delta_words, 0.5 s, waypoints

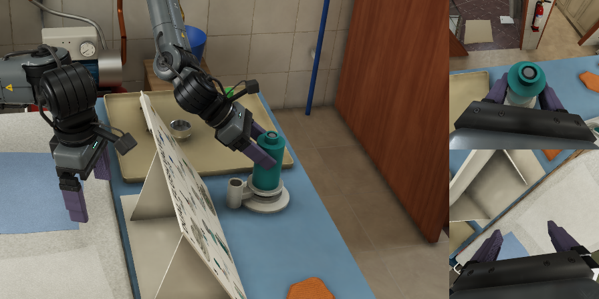R -159 789 969, 13 99 7, -24 10 -97, 94. L 167 909 1287, 79 62 -7, -9 1 -100, 60. Base. Camera 1030, 5 58 82, 100 -8 0

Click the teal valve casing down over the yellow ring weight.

R right 0 L right 1 tipaway 0 close 8 B500500500
